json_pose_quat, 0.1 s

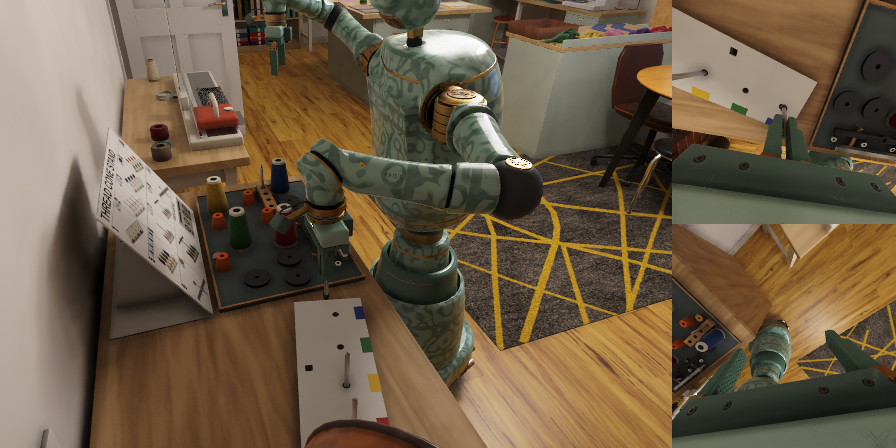R 360 -385 295, 0 0 -100, -34 -94 0, 110. L 417 435 133, -1 -1 -100, 6 -100 0, 7. Base. Camera 581 1083 666, -23 -81 -54, -96 26 1
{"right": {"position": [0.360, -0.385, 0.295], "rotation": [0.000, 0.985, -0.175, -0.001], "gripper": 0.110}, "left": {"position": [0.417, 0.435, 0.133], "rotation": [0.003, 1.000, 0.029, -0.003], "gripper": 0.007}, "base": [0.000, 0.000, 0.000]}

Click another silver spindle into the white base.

{"left": {"position": [0.413, 0.481, 0.120], "rotation": [-0.001, 1.000, 0.029, -0.002], "gripper": 0.000}}
